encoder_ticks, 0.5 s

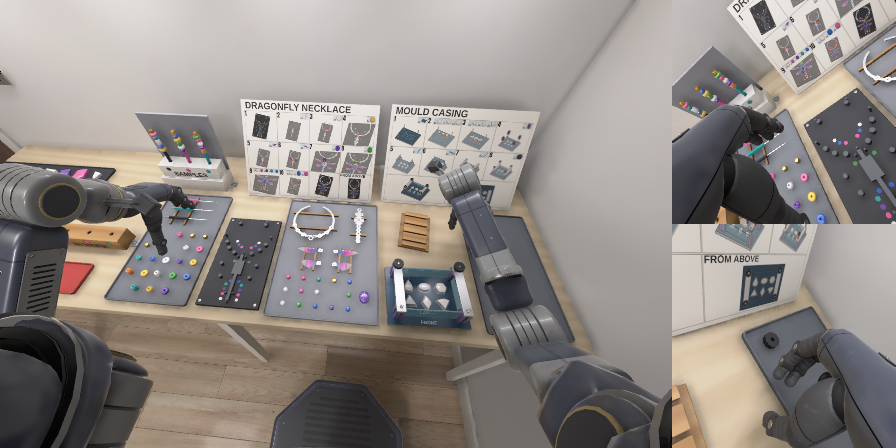R joints 25 42 -43 70 -7 -93 72, 592 -303 73, -1 1 -100, 49 -87 -1, 33, tips 15 23 124, 24 71 125, 6 71 125, -10 40 66, -21 39 60. L joints 89 53 -62 119 58 -92 9, 404 369 230, 0 0 -100, -100 0 0, 96, tips 15 12 123, 21 -106 124, 4 -106 125, -13 -107 122, -28 -104 102. Torso joints 661. Base. Camera 108 8 664, 60 5 -80, 9 -100 0
2332,2531,1558,2848,1964,994,2870,33,15,23,124,24,71,125,6,71,125,-10,40,66,-21,39,60,3061,2654,1347,3401,2704,1001,2147,96,15,12,123,21,-106,124,4,-106,125,-13,-107,122,-28,-104,102,661,0,0,2048

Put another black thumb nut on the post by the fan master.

2281,2675,1619,2496,1987,1172,2907,33,15,23,125,23,71,126,6,71,125,-10,40,66,-21,39,60,3063,2654,1348,3402,2705,1000,2146,96,15,12,123,21,-106,124,4,-106,125,-13,-107,122,-28,-104,102,661,0,0,2048
